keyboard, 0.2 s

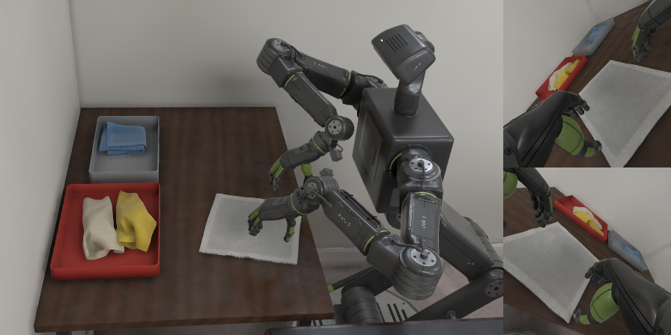R 168 1058 1470, -7 100 -3, -100 -7 -4, 62, tips 15 8 124, 21 86 125, 4 86 125, -13 86 122, -27 88 109. L 114 1058 1273, -4 100 6, 90 6 -42, 62, tips 15 -8 124, 21 -85 125, 4 -86 125, -13 -86 122, -27 -89 109. Base. Camera 1935, 3 56 83, 100 -6 0

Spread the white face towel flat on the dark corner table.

R> a29 r12 w4 k1 l1 z4 thumb 0 -1 0 ring 0 2 0 L> a28 r12 w4 i1 q2 l1 z3 thumb 0 1 0 index 0 -1 0 ring 0 -2 0
